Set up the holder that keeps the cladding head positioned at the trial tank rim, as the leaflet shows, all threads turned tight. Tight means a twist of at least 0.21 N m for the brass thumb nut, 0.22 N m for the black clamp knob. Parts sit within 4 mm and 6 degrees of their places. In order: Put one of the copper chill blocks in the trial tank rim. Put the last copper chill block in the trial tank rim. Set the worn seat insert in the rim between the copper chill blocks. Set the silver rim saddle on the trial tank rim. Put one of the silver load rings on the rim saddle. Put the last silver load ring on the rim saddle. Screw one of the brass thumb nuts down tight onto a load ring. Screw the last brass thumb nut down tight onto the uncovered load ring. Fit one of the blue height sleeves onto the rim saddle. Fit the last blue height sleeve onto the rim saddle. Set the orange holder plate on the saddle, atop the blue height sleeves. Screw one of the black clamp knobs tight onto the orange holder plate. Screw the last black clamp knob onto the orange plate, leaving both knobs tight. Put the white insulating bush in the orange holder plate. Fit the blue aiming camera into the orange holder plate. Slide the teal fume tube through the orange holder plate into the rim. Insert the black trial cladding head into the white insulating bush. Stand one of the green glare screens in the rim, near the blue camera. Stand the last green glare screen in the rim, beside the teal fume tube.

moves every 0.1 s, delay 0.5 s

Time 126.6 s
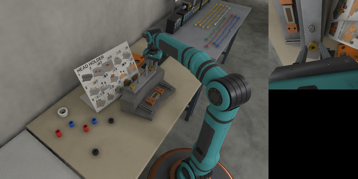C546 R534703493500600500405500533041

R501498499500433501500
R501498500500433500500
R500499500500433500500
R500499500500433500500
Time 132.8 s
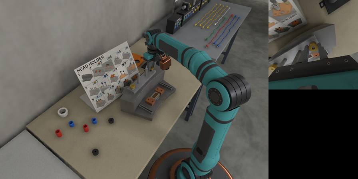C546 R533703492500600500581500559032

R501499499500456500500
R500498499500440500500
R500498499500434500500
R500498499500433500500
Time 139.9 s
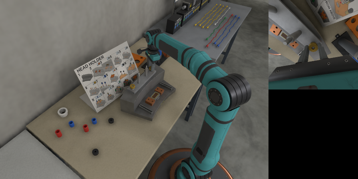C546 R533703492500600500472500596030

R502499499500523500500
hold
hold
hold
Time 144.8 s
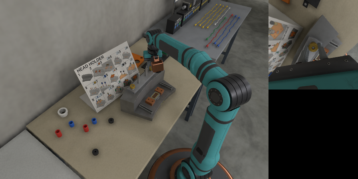C546 R533704492499600500599501510030

R501499499499567500500
R501499499499567500500
R501499499500568500500
R501499499500568500500
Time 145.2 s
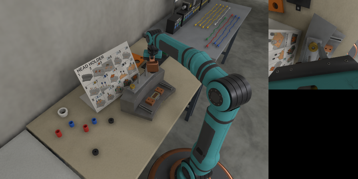C546 R533704492499600501597501475030

R501499499500568500500
R501499500500568501500
R501499500500568501500
R501499500500567501500
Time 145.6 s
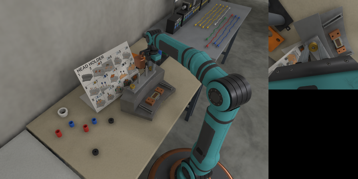C546 R534704492500600500549501413030

R501499500500567501500
R501499500500567501500
R501499500500568501500
R501499500500568501500
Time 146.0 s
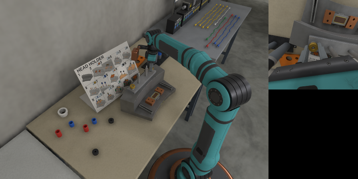C546 R534704492500600500470500405030

R501499500500568500500
R501499500500568500500
R501499500500568501500
R501499500500567501500
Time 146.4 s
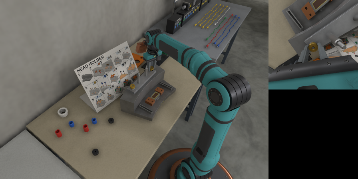C546 R533704492500600500410500456030

R501499500500567501500
R501499500500568500500
R501499500500569500500
R501499499500570500500
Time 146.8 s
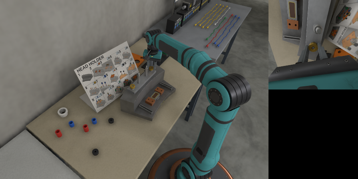C546 R533704492500600500407500535030

R501499500500569500500
R500499500500568500500
R500499500500559500500
R501498500500538500500
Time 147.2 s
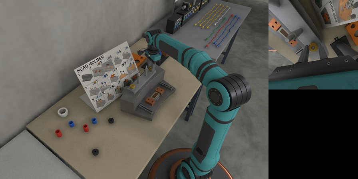C546 R534704493499600500460499592031

hold
hold
hold
hold
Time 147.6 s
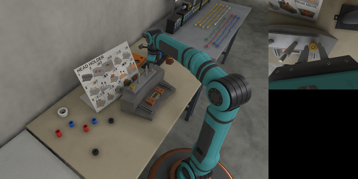C546 R534704492500600500539500592032

R501498500501501501511
hold
R500499499500501500500
R500499499
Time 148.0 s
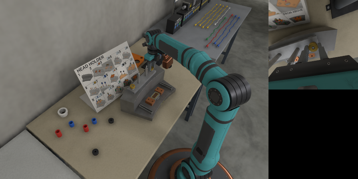C546 R534704492500600500566500575031

R500496499
R501489499
R501478499
R500462499
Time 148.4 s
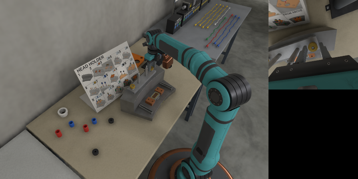C546 R534704493499600500567500574042

R498452497
R493449493500498500500
R484459487500496500500
R471475479500493500500
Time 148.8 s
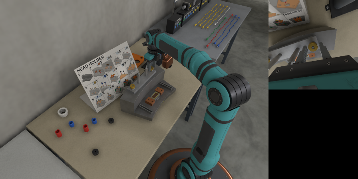C546 R534703493500600500567500574042

R458493470500491500500
R448507462500489500500
R442515457500487501500
R438518454500486501500
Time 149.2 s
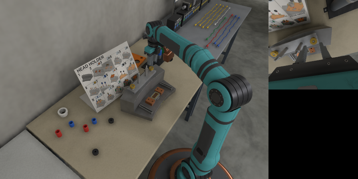C546 R533689492500600500567500574042

R437519453500486501500
R437519453500486501500
R437520453500486501500
R437520454499486501500
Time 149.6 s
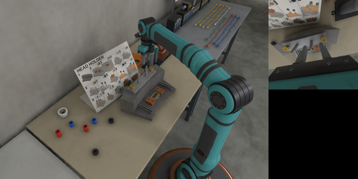C546 R520684483500600500560500580042

R437520454499486500500
R437520454499486500500
R437520453500486501500
R437520453500486501500
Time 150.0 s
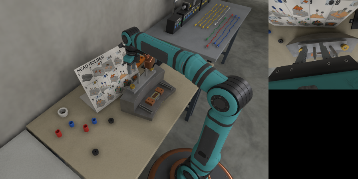C546 R499690468500600501546499589042

R437519454500486501500
R437519454499486501500
R437520454499486501500
R438520454499487501500
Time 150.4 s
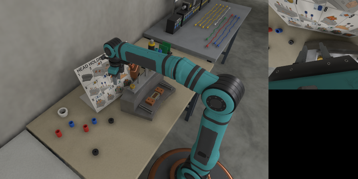C546 R477697452501600501530499595042

R437520454500487501500
R437520454500486501500
R439521455500486501500
R443524457499487501500
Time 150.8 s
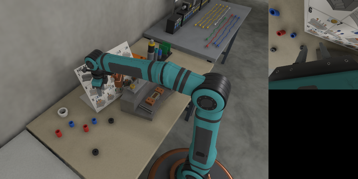C546 R455704436501600501514499599042

R452529464499489501500
R465535474499492501500
R480536485
R491529493500498501500
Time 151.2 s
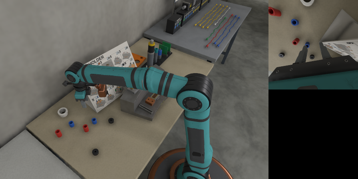C546 R433711421500600501498499600042

R498518497
R500508499
hold
hold
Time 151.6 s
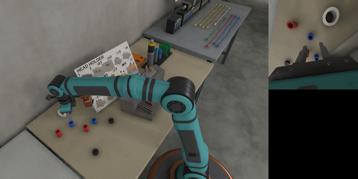C546 R416721408500600500485500599042

hold
hold
R502503499
R502509499500500499500
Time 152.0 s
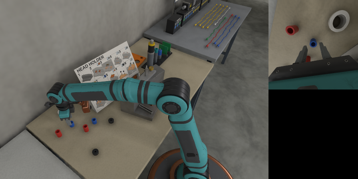C546 R413729406500600500483500599042

R502515499
R501519500
R501516500
R501512500
hold
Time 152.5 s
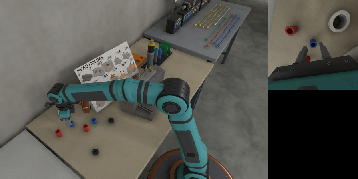C546 R413730406499600500483500599042

R502502499500500500460
R502499499500500500460
R501498500500500500471
R501498500
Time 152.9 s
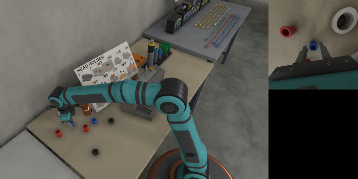C546 R413736406501600500483500599042

R501497500
R502491499
R503482500
R510467505
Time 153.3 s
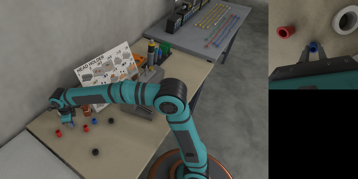C546 R413738406501600500483500599027

R520455511
R534447519
R546445525500499501500
R556448530
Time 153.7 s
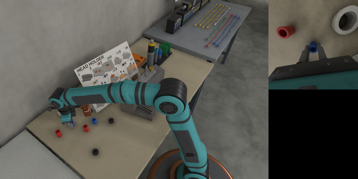C546 R413738406501600500483500599027

R561453533500498500500
R564457535
R565461536
R567462537500499499500
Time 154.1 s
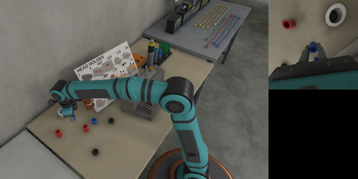C546 R419725410500600500483500599027

R567463537
R567464537500498499500
R567464537
R567464537
